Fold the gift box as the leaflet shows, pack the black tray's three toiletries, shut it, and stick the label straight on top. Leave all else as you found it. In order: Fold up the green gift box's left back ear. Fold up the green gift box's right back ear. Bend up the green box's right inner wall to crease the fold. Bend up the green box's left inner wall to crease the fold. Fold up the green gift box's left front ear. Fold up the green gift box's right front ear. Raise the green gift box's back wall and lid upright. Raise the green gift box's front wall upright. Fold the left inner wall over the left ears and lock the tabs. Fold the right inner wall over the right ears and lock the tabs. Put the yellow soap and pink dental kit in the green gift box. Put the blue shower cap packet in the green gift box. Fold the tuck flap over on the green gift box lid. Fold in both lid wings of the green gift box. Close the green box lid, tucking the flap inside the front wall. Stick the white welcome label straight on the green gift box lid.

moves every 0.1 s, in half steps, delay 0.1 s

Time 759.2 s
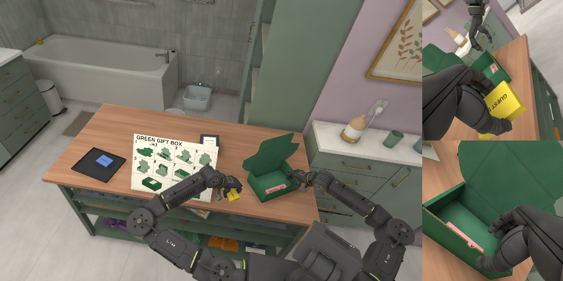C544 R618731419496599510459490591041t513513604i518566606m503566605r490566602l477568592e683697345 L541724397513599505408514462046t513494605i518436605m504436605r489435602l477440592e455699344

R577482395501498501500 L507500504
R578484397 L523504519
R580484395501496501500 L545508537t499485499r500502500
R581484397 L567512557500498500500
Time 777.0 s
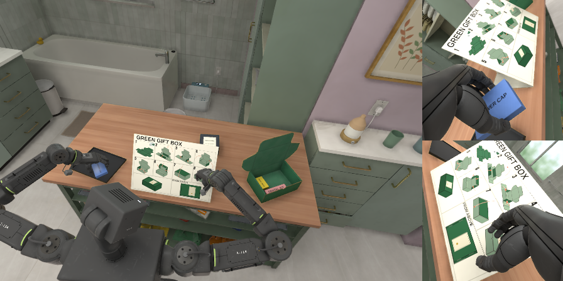C544 R505724409492599512446486583040t513513604i518566606m503566605r490566602l477568592e571701331 L386725420512599508415514449050t512493605i518430605m503430605r490430602l477433592e317700349

hold
hold
L500500497
hold
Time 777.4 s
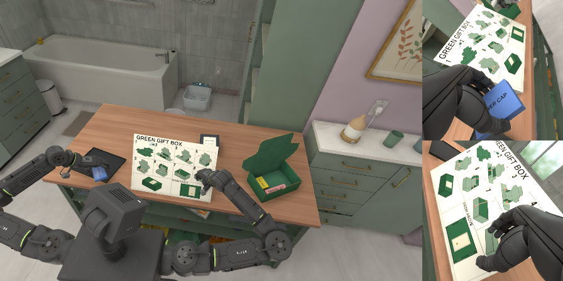C544 R505724409492599512446486583040t513513604i518566606m503566605r490566602l477568592e571701331 L388724415512599507412514455050t512493605i518430605m503430605r490430602l477433592e316700347

hold
B500497501
B499493502
B498488503
B497483505
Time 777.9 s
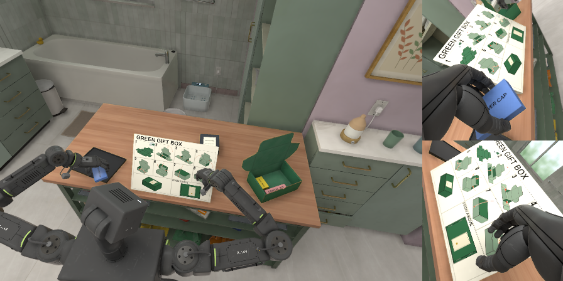C544 R506724409493599512446486583040t513513604i518566606m503566605r490566602l477568592e572701331 L388724415513599506412514454050t512493605i518430605m503430605r490430602l477433592e318700346

B497478507
Lt502486499m500504499r500502500 B496473508
B495469509
B495465510
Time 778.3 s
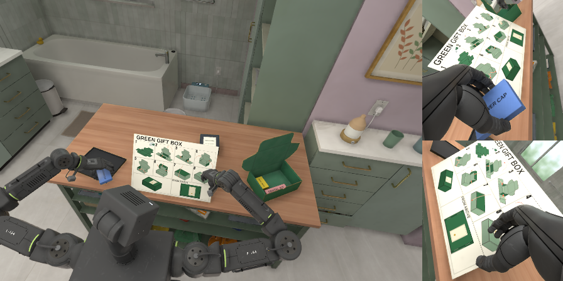C544 R513724408492599511444486582040t513513604i518566606m503566605r490566602l477568592e581701332 L396724412513599507413514453050t512493605i518430605m503430605r490430602l477433592e326700342

B494460512
B493456513
B493452514
B493448515
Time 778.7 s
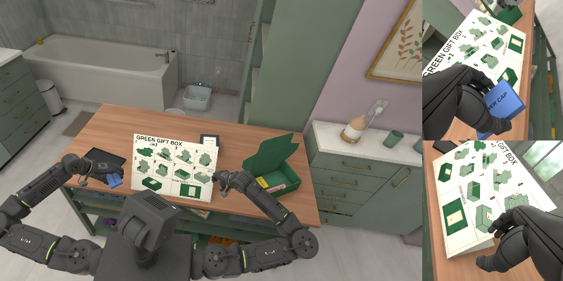C544 R526724407492599511441486580040t513513604i518566606m503566605r490566602l477568592e597701334 L409724407512599507415514450050t513493605i518430605m503430605r490430602l477433592e342700335

B492445516
B492442517
B492439518
Lt499486499 B491436519
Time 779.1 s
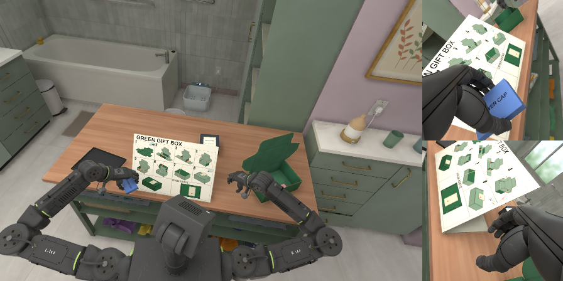C544 R545724407491599511438486577040t513513604i518566606m503566605r490566602l477568592e619701337 L428724401512599508417514446050t513493605i518430605m503430605r490430602l477433592e364700326

B491433520
B491431520
B490430520
B490429521
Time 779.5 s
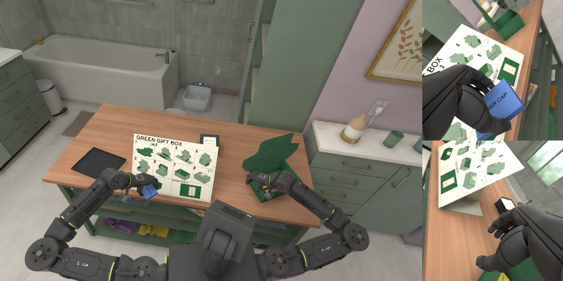C544 R568724408491599510433486573040t513513604i518566606m503566605r490566602l477568592e646701343 L451724395511599508421514441050t513493605i518430605m503430605r490430602l477433592e392700316

B490428522
B490427522
B490426521
B490426521
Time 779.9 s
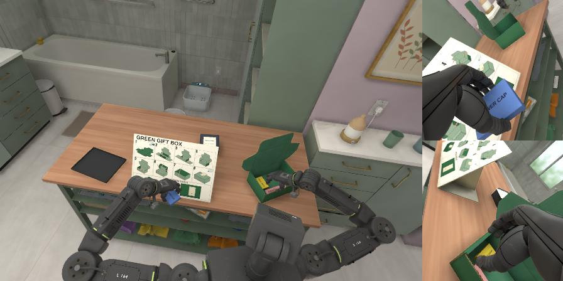C544 R592724410490599510428486568040t513513604i518566606m503566605r490566602l477568592e674701350 L477724390511599509425514436050t513493605i518430605m503430605r490430602l477433592e423700307

B490427521
B490428522
B490428521
B490429521
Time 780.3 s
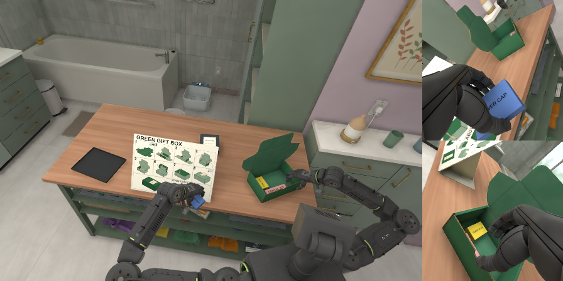C544 R617724415489599509424486564040t513513604i518566606m503566605r490566602l477568592e703701360 L503724387510599510429514431050t513493605i518430605m503430605r490430602l477433592e455700301

B491431520
B491434520
B491436519
B491438518
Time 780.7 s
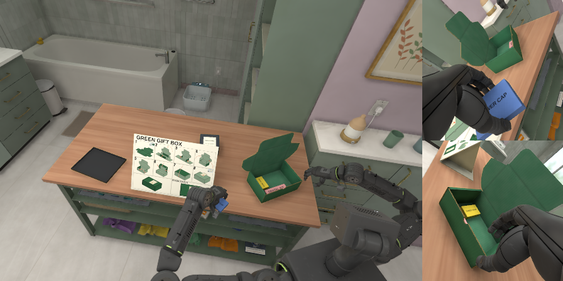C544 R640724420489599508420486559040t513513604i518566606m503566605r490566602l477568592e729701371 L528724385509599510434514427050t513493605i518430605m503430605r490430602l477433592e485700296

B492441517
B492444516
B493448515
B493452514
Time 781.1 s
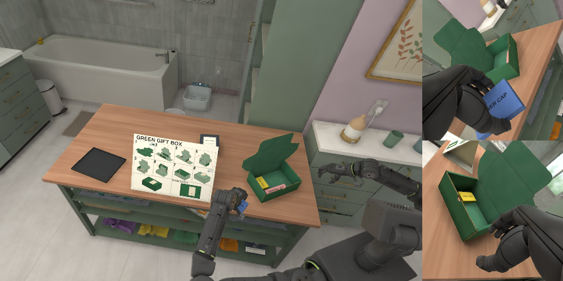C544 R660724426488599508417486554040t513513604i518566606m503566605r490566602l477568592e751701381 L550724385509599511437514423050t513493605i518430605m503430605r490430602l477433592e511700294

B494455514
B494459512
B495464511
B495468509
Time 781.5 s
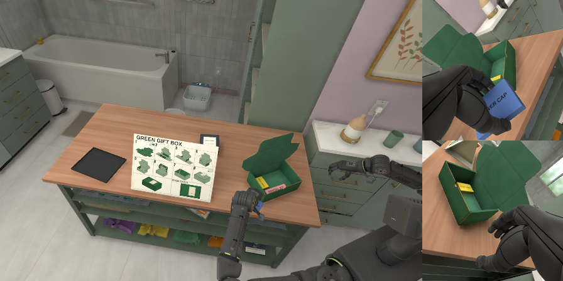C544 R674724431488599507415486551040t513513604i518566606m503566605r490566602l477568592e767701391 L566724386508599511441514421050t513493605i518430605m503430605r490430602l477433592e532700293

B496472508
B496477507
B497483506
B498487504
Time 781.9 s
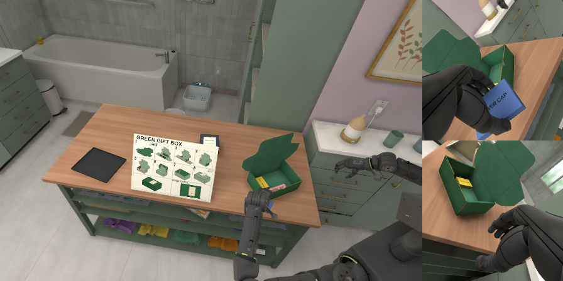C544 R684724435488599507414486549040t513513604i518566606m503566605r490566602l477568592e777701396 L577724387508599511443514419050t513493605i518430605m503430605r490430602l477433592e544700293

B499492502
hold
hold
hold
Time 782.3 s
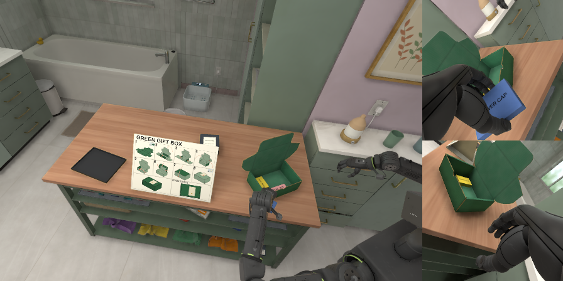C544 R686724436488599507413486548040t513513604i518566606m503566605r490566602l477568592e780701398 L580724387508599511443514419050t513493605i518430605m503430605r490430602l477433592e548700293

hold
hold
hold
L512502519501504499500
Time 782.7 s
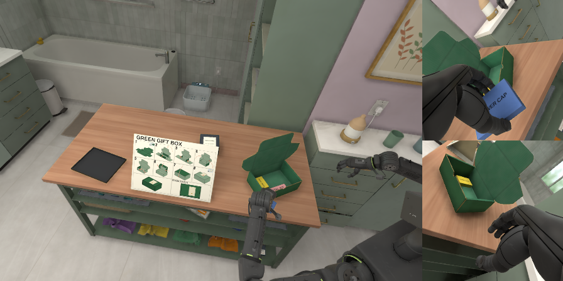C544 R686724436488599507413486548040t513513604i518566606m503566605r490566602l477568592e780701398 L579724387508599512443514419050t513493605i518430605m503430605r490430602l477433592e548700293

L525506542503510497500
L540510569504516496500
L548514587504520496500
L553514595506522495500
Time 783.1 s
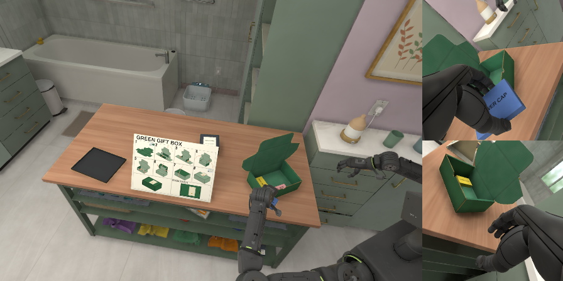C544 R686724436488599507413486548040t513513604i518566606m503566605r490566602l477568592e780701398 L583725393510599512439516422050t513493605i518430605m503430605r490430602l477433592e547700301

L555514597506524495500
L555514597507524493500e515502612
L555514597507524493500
L555514597506522495500
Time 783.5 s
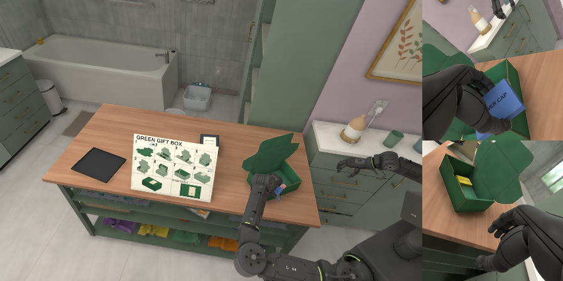C544 R686724436488599507413486548040t513513604i518566606m503566605r490566602l477568592e780701398 L593727411516598513429520432050t513493605i518430605m503430605r490430602l477433592e548700321

L556514598506522495500
L556514598507522496500
L555514597509522495500
L555516597507522493500e567520610
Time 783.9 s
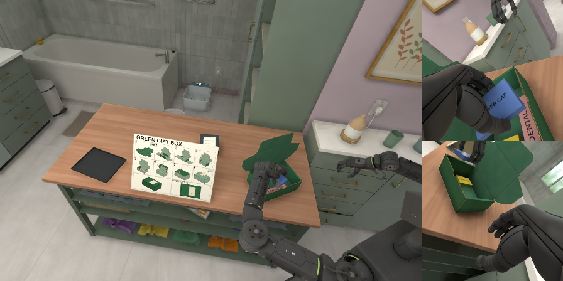C544 R686724436488599507413486548040t513513604i518566606m503566605r490566602l477568592e780701398 L603730429521597513421525444050t513493605i518430605m503430605r490430602l477433592e554702342

L553514595507522493500e579516605
L548512584506520495500
L537510566506516497500
L523506539
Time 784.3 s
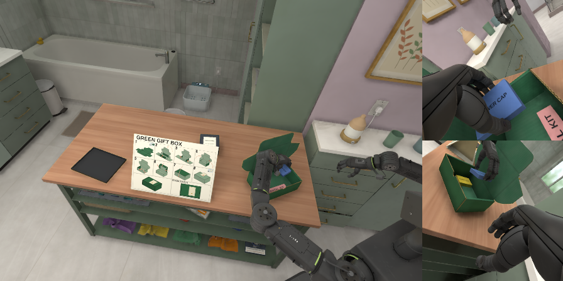C544 R686724436488599507413486548040t513513604i518566606m503566605r490566602l477568592e780701398 L613733447527595512415530456050t513493605i518430605m503430605r490430602l477433592e568706361

hold
hold
hold
hold
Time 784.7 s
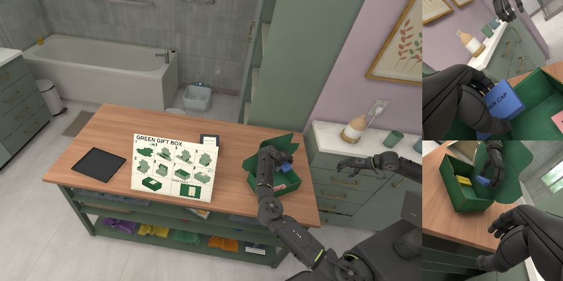C544 R686724436488599507413486548040t513513604i518566606m503566605r490566602l477568592e780701398 L616734452528595513414531460050t513493605i518430605m503430605r490430602l477433592e574706366

hold
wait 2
L497498497
hold
L497498497
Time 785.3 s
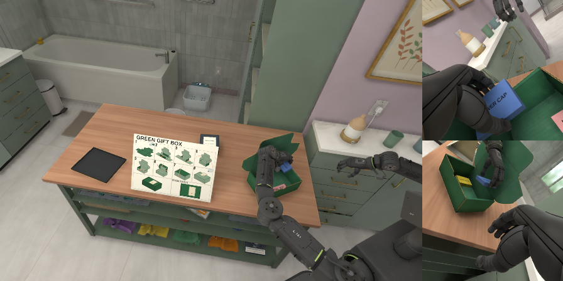C544 R686724436488599507413486548040t513513604i518566606m503566605r490566602l477568592e780701398 L615734452528595513414531460050t513493605i518430605m503430605r490430602l477433592e574706366

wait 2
L500518497497500508500
L504540499492500518500
L506560500488500525500
L506568500488500528500
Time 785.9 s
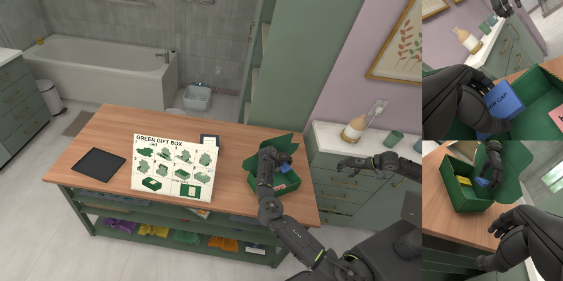C544 R686724436488599507413486548040t513513604i518566606m503566605r490566602l477568592e780701398 L615737452523597511412526460050t513493605i518430605m503430605r490430602l477433592e575706367

L501572499
L500572497495500510500e514524509
L499574496e510530505
L499572496
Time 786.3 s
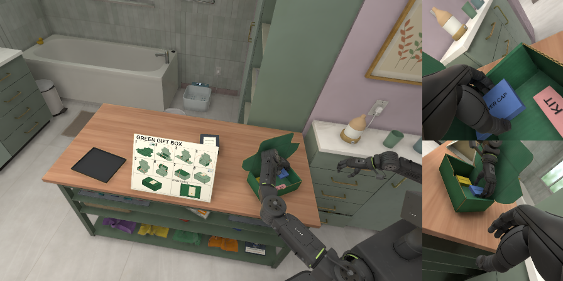C544 R686724436488599507413486548040t513513604i518566606m503566605r490566602l477568592e780701398 L616750452511599505410512458050t513493605i518430605m503430605r490430602l477433592e578709370

L500556497
L500538497t500490499i500505500m500503500r499501501
L499518496t500496500i500502500m500501500r500501500
L496506496t500501500i500499500m500499500r500499500l500499500
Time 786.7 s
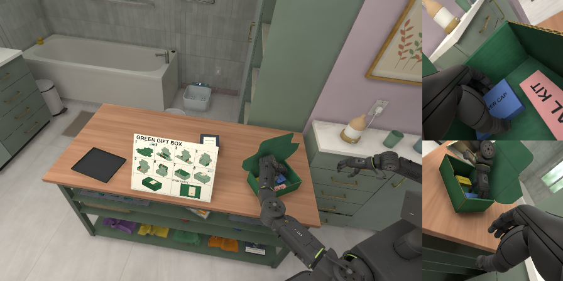C544 R686724436488599507413486548040t513513604i518566606m503566605r490566602l477568592e781701398 L616762452511599505410512458050t513493605i518430605m503430605r489430602l477433592e579714370

Lt500501500i500499500m500499500l500498500
Lt500502500i500498500m500498500r500498500l500497500
Lt500503500i500498500m500498500r500497500l500497500
Lt500504500i500497500m500497500r500497500l500497500
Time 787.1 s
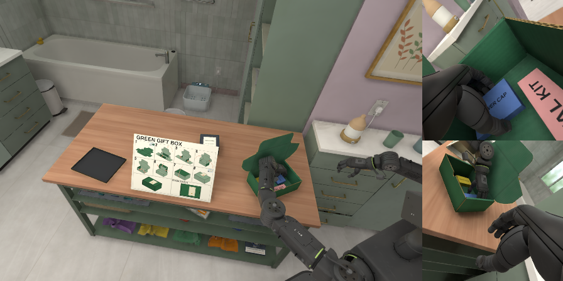C544 R686724436488599507413486548040t513513604i518566606m503566605r490566602l477568592e780701398 L615762452511599505410512458053t513494605i518428605m503428605r489429602l477431592e579715370

Lt500505500
hold
Lt499505500
Rt500502500i500496499m500498500r500498500l500499500 L500498497
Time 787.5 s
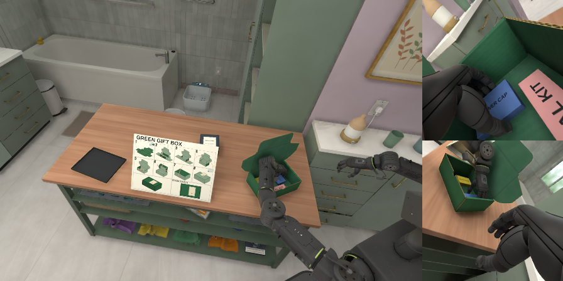C544 R686724436488599507413486548040t513513604i518566606m503566605r490566602l477568592e780701398 L615762452511599505410512458058t513496605i518426605m503426605r489426602l477428592e579715370

Rt500505500i500494499m500496500r500495500l500496500 L500482497
R496498498i500494500 L500460497t500504500
R479488501503504503500t499504500i500496500m500496500r500495500 L499424496503500497500t500499500
R457478504507508507500t499500500i500501500m500501500l500496500 L499400496503500494500t501497500e490452498
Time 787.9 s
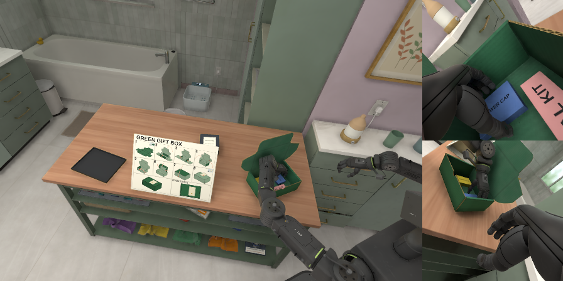C544 R686724436488599507413486548033t513517605i518561605m503563605r490562602l477565592e780701398 L615760452511599505410512458062t512500605i518425605m503426605r489426602l477428592e579713370

R430464508511514515500t500505499i500498499m500499500 L497390494508500485500i500499500m500499500r500498500l500496500
R410456513514518517500t500501500i500499500l499500500 L490396490511500476500t500502500i500495500m500495500r500494500l500492498
R399452515515520519500t500502500i500499500m501500500l499499500 L468414469509500478500t500509500i500490500m500489500r500490500l500489496
R393450515516520520500t500506499i500497500m500498500 L444438446506498486500t500513499i500489500m500486500r500488500l500488494
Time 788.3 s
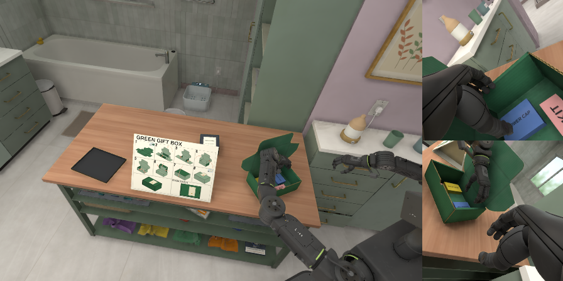C544 R675719438482597513419478554028t513520604i518559605m503562605r490559602l477561592e774700406 L615741452518598509411520459061t513498605i518424605m503424605r489424602l477424591e575706368

R393450515518522522500t500501500i500500501m500499500l500499500e414478564 L426464427502496496500e427490428
R395450513516522523500t500502500i500499500m500500501e406474558 L421480418497494503500i500495499r500494500e432486424
R395452513515520522500t500497500i500501500m500498500 L418488415494494508500
R395452513516520520500t500498500m500498500 L418490415494494511500
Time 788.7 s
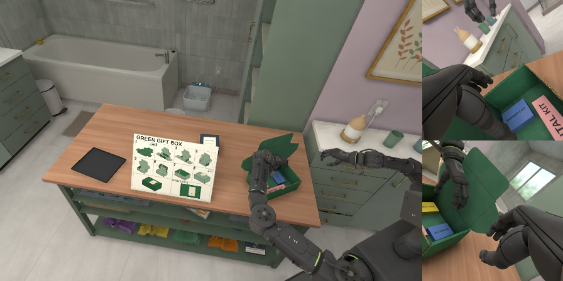C544 R656710442472593525430463561025t513522604i518558606m503561605r490559602l477561592e758696418 L604733441523597512413526457081t513510603i518413605m503411605r489412602l477414587e563704355

R393454515516522520500 L417492414493494512500
R393454515518522522500 L417492414493496512500
R393454515518522522500e383482524 L417492414491496511500e466486425
R396454515516520520500e388466512 L418492415491494511500
